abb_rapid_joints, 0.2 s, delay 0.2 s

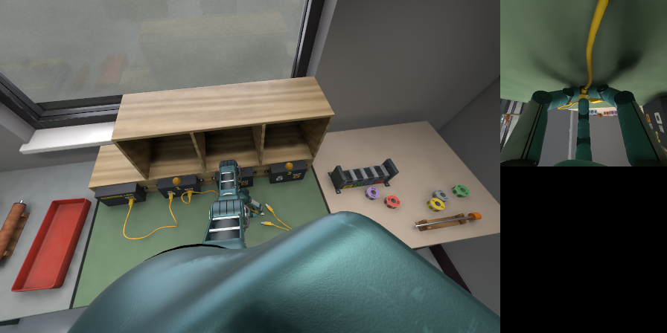R joints 38 32 36 -3 -106 63, 291 -284 20, -55 -35 -75, 15 -93 33, 13, tips 0 -15 152, 14 8 152, -12 7 153. Torso joints 802. Base. Head -43 57. Camera 80 -47 863, 39 -37 -84, -69 -73 0
MoveAbsJ [37.5,32.0,36.4,-3.4,-106.3,62.6], vmax, fine, tool0;
g_MoveTo 13.5;
Set_thumb [0.0,-15.2,151.8];
Set_index [14.1,8.2,151.8];
Set_middle [-11.8,6.8,152.5];
Set_torso [801.7];
Set_base [0.0,0.0,0.0];
Set_head [-43.4,57.2];

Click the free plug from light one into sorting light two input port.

MoveAbsJ [36.3,23.8,57.6,-5.8,-113.3,60.8], vmax, fine, tool0;
g_MoveTo 0.0;
Set_thumb [0.0,-10.2,149.7];
Set_index [6.8,4.0,148.7];
Set_middle [-4.8,2.8,148.9];
